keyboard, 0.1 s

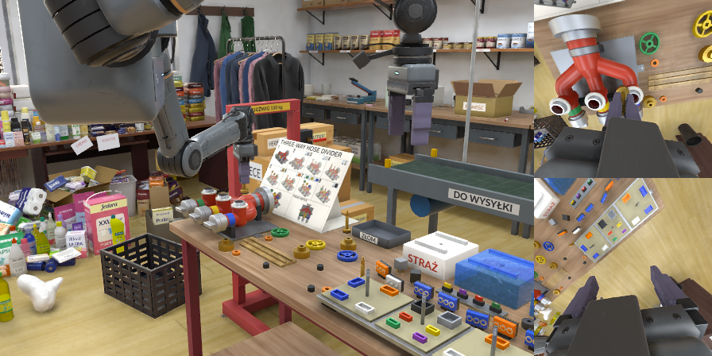R 252 153 888, 0 100 0, 13 0 -99, 94. L -82 421 1587, 1 100 0, 28 0 -96, 9. Base. Camera 606, 0 25 97, 100 2 0

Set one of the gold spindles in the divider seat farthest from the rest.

L> a19 r6 w18 q5 x9
